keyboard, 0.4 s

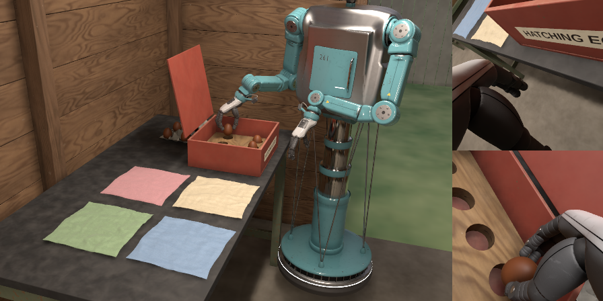R 18 728 1973, 1 100 -1, -99 1 -13, 37, tips 15 20 124, 20 71 125, 4 73 126. L 316 755 1774, 7 99 7, 67 -10 73, 96, tips 15 12 123, 21 -106 124, 4 -106 125. Base. Camera 1618, 1 39 92, 100 -1 0

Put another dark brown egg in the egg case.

R> f17 j1 x15
